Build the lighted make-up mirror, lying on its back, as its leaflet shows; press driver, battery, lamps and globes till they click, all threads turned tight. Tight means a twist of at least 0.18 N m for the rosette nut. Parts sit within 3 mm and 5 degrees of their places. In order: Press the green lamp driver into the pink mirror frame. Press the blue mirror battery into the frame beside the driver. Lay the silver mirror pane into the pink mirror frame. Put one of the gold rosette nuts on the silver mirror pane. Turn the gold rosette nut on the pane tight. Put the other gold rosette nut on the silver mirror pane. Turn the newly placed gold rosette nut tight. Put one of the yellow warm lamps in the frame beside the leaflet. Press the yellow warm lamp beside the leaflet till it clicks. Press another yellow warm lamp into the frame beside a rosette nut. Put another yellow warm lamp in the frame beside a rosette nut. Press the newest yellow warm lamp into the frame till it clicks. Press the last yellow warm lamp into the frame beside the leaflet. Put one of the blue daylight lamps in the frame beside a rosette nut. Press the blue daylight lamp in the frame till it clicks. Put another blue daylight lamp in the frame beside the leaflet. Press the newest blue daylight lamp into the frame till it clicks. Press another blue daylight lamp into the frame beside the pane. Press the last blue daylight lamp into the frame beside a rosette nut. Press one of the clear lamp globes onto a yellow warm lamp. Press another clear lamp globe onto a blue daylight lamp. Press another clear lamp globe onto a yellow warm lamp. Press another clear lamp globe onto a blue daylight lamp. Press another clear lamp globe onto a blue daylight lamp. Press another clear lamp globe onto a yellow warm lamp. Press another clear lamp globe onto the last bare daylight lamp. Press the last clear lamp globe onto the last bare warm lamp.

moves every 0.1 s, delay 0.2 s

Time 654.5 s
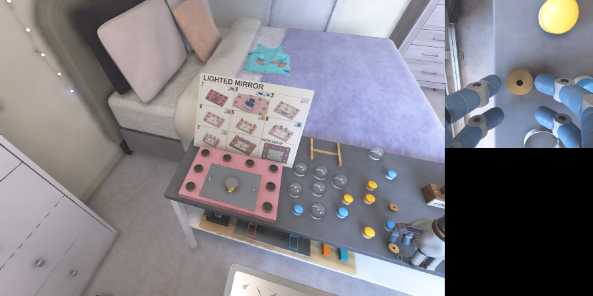C550 R632661289500600500519500598031t519476647i518523647m482524646r482476647e621505280

hold
R500501500t500502500i500497499m500499500r500502500
R501503500t500505500i500494499m500496500r500505500
Ri500494500m500492500r500505500
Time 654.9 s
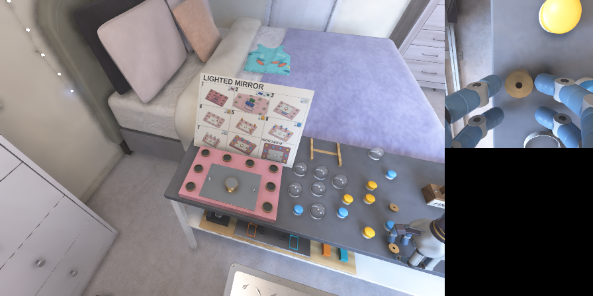C550 R632662289500600500519500598031t519476647i518523647m482524646r482476647e622506281

Rt500505500i500495500m500496500r500505500
Rt500499500i500501500m500496500r500505500
Rt500501499i500498499r500502499
Rt500507497i500489496m500492497r500508497
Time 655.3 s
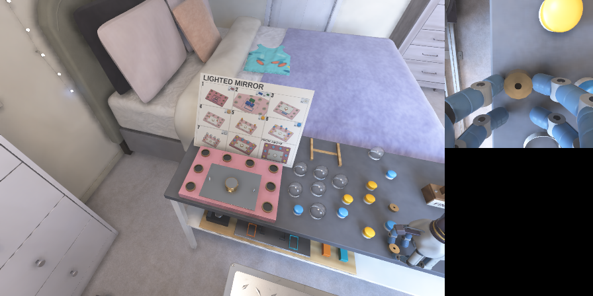C550 R632662289500600500519500598025t519480647i518520647m482519646r482482647e622506281

R499498500t500514495i500480493m500484494r500515493
R498488500500499500500t500518494i500475490m500480491r500520491
R495476502500498500500
R484466507500493500500t500512496i500483494m500496499r500504499
